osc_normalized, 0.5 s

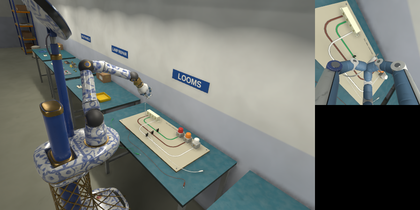R 569 100 359, 62 2 -78, 42 -86 31, 0, tips 0 -9 133, 5 3 132, -7 5 134. Base. Camera -325 -1015 1022, 59 66 -46, 77 -64 6

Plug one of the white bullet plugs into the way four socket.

[0.000, 0.000, 0.000, 0.000, 0.000, 0.000, 1.00, 0.000, 0.000, 0.000, 0.000, 0.000, 0.000, 0.000, 0.000, 0.000, 0.000, 0.000, 0.000]
